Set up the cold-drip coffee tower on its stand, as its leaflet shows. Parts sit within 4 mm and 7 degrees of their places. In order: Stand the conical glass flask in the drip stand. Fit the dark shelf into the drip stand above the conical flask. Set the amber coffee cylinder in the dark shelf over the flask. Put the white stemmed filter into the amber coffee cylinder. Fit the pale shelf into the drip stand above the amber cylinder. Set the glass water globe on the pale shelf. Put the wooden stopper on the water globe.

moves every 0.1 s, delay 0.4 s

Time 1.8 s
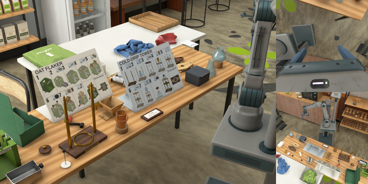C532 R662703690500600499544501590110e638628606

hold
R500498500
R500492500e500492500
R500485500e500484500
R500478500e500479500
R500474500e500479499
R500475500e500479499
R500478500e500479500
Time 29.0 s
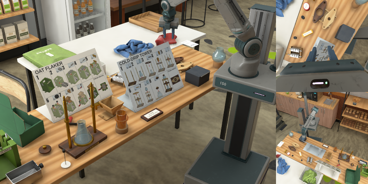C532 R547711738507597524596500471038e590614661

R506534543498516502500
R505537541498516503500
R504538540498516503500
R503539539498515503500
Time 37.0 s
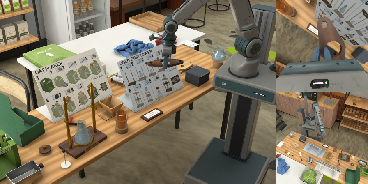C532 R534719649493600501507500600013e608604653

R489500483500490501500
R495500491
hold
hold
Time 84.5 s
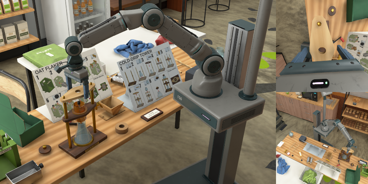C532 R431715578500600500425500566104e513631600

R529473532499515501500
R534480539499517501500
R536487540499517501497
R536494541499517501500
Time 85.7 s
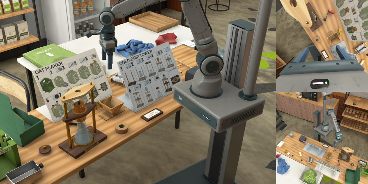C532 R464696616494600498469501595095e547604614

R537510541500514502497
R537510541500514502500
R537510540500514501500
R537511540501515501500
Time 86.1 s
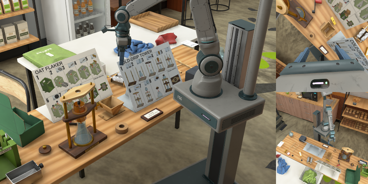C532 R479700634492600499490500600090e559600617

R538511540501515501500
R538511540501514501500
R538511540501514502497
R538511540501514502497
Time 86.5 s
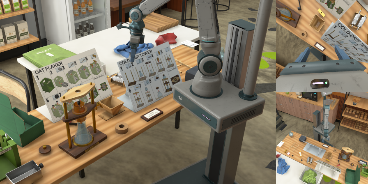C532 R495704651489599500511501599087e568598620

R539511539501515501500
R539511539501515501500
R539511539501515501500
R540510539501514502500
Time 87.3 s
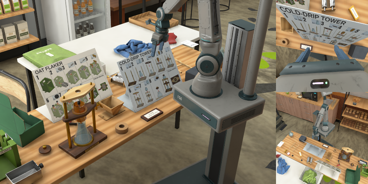C532 R527713685486599508552500585084e574597625

R542509538501515501500
R542509538502514501500
R542510538502514501500
R542509538502515501500
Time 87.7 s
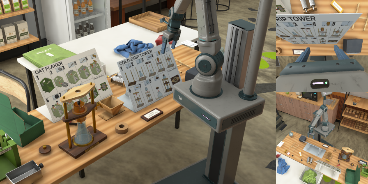C532 R544717702486598513569501573084e571599631

R542509538502515501500e501511532
R543509537502515501500
R543509536502515501500
R543508536503514500500
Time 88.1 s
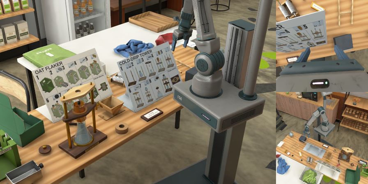C532 R562722718487598517583501556084e567602642

R543508537503514500500
R544509537503515500500
R544509536502515500500
R544509536502514500500
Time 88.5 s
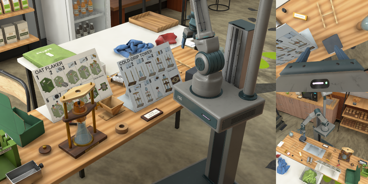C532 R580726734490597522593501537084e567607657

R544509535503514500500
R545509535503515500500
R545508535503514500500
R544509536503514500500
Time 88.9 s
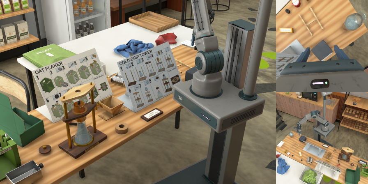C532 R598729750495596527599500517084e570615671

R545509535502514500500
R543509533502514500500
R540508530502513499500
R531506524502510499500
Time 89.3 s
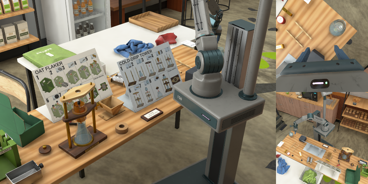C532 R617733765501595531600500496084e575626684

R521504517502506499500
R511501509502503500500
hold
hold
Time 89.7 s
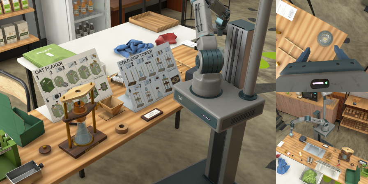C532 R635737779507595532597500477084e582640696

hold
hold
hold
R501511502500500499500
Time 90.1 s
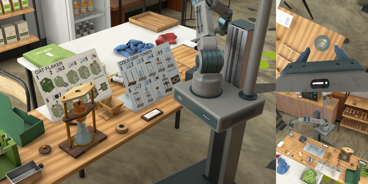C532 R638738782509594533596501473084e585645699

R501523506
R502534509
R502536510
R502532509
R502524507
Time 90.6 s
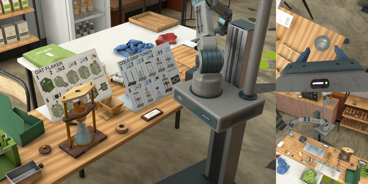C532 R638739782509594533596500473084e585645699

R501513504
hold
hold
hold
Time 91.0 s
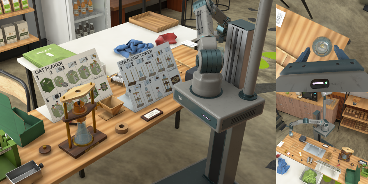C532 R639754786509594533596500473084e588656704

hold
R500500500500500500460
R500500500500500500460
R500500500500500500460
R501500499500500500490
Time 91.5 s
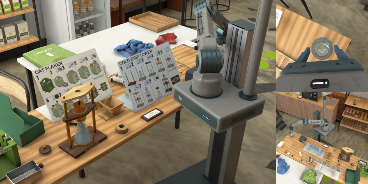C532 R639757787509594533596500473084e589658705

R500500499500500500490
R500500499500500500490
R500500500
hold
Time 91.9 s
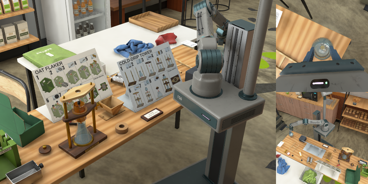C532 R639757787509594533596500473052e589658705

hold
R500489500e495497499
R500476499
R499463499
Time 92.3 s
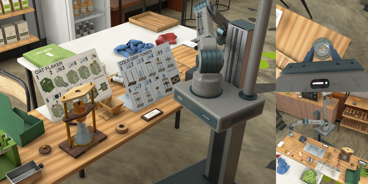C532 R639757787510594533596500473052e589658705

R497457498
R487453496
R475453493500498500500
R467455490500497500500
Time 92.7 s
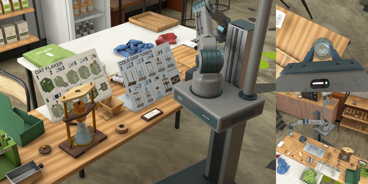C532 R639751787509594533596500473052e588656704

R463457489499497500500
R461459488499497500500
R459460487500497501500
R459460487500496501500
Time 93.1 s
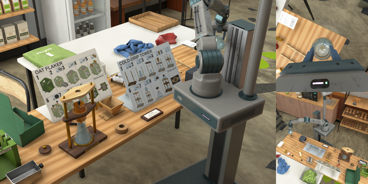C532 R632732785509594533597500475052e582645699

R460460487500496500500
R460461487500495500500e477478474
R460461486500495500500e479480473
R460460485499495500500
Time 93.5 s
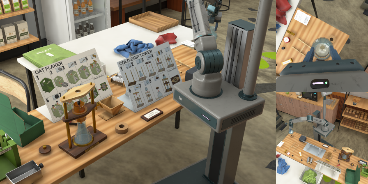C532 R616714780507594534598500479052e572632689

R461460485499494500500
R461459485500493500500
R462459485500493500500
R463460485500493500500
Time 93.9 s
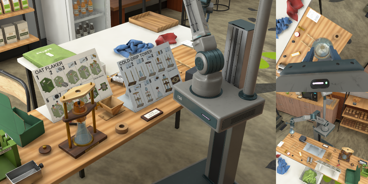C532 R599698774505594534599500486052e563622677

R467463486500493500500
R474471489500494500500
R482480492500495500500
R491489496
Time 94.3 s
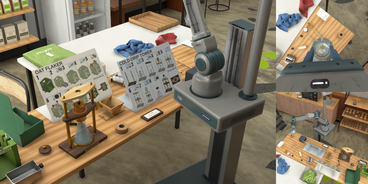C532 R583681767502594534600500495052e559614664

R497496499
hold
hold
B499500504
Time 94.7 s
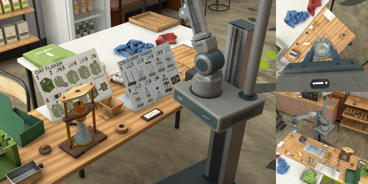C532 R573670763499594534600499503052e558610656

B496500515
B492500533
R499499500 B488499550
B485499562
B483499568
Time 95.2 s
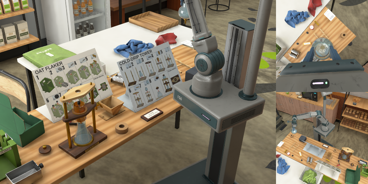C532 R573669763499594534600500503052e558610656

R500500500 B482499570
B482499570
R499499499 B483499565
R500499499 B486499554
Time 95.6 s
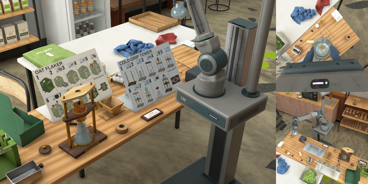C532 R558669761495594533599500516052e558610653

B490499540
B494500523
R501499500 B499500508
B505500500
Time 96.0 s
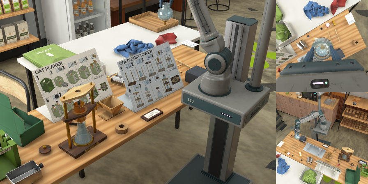C532 R537670755488594532593500536052e559610649

R501499500 B513500501
B520500504
B527500507
B534500510
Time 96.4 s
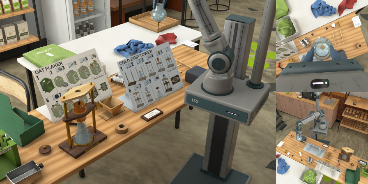C532 R529670751486594530590500543052e559610648

B541500512
B547501513
B553501514
B558501514
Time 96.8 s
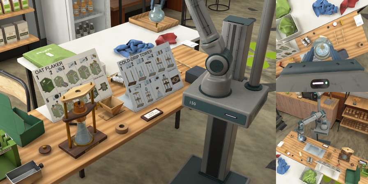C532 R525670745486594530590500544052e555610641

B562501514
B565501516
B569501517
B572501517
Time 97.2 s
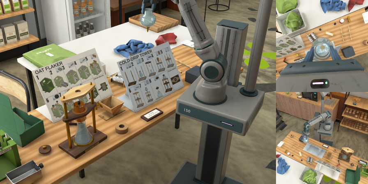C532 R510670725484594530588500547052e544610623

B573501518
B574501518
B574501518
B574501518
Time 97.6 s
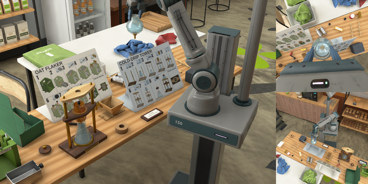C532 R491670698483594529586500551052e530610597

B572501518
B570501517
B567501516
B564501515
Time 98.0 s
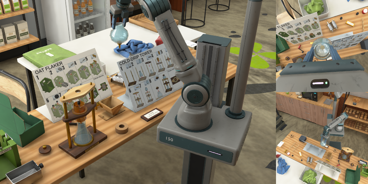C532 R471670665482594528583500555052e515610567

B560501514
B555501513
B549501512
B543501510
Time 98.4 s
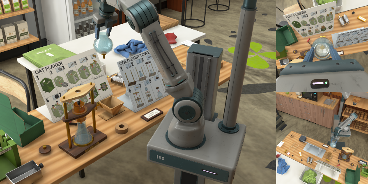C532 R453670633480594527580499560052e502610537

B537500508
B531500506
B524500505
B516500505
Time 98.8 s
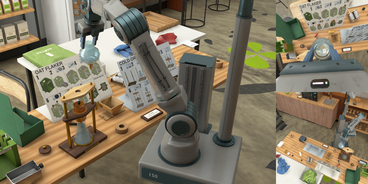C532 R440670607479594526578499563052e493610513

B508500502
hold
hold
hold
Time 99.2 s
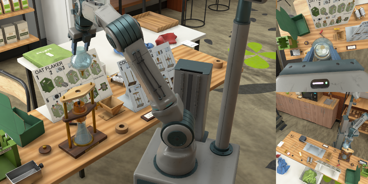C532 R434670592479594526576499564052e488610499

hold
R499502493500499500500
R498506487500498501500
R496509480500497501500
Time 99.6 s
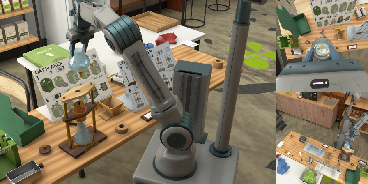C532 R433670590479594526576500565052e488610497

R496510477500496500500
R496508480500496500500
R497506485500497500500
R499503492
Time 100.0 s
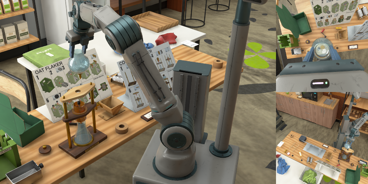C532 R432671587478594526575500566052e489609495

hold
hold
hold
hold
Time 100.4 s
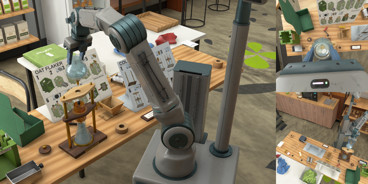C532 R431675579476594525572500570052e492606491

R499504502
R498511504
R498517503
R499519501
R501520500
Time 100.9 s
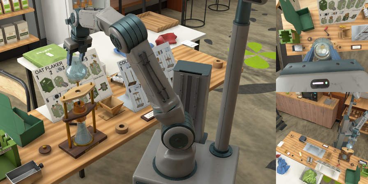C532 R431675578476594524572500570052e492606491

R501519500
R500517499
R500515499
R500512499
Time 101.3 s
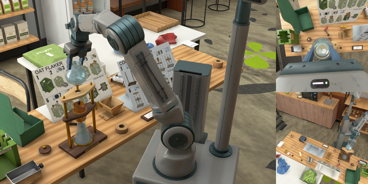C532 R430682580476594524572500570052e490608492

R500509500
R501505500
hold
hold
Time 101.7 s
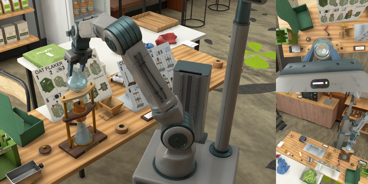C532 R430689579476594524572500570052e488609493

R500500500
R500501500500500500524
hold
hold
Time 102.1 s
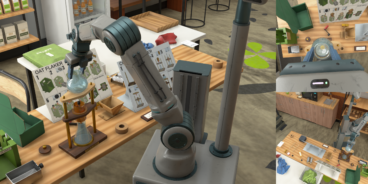C532 R430692580476594525572500570052e488609493

hold
hold
hold
R500489500
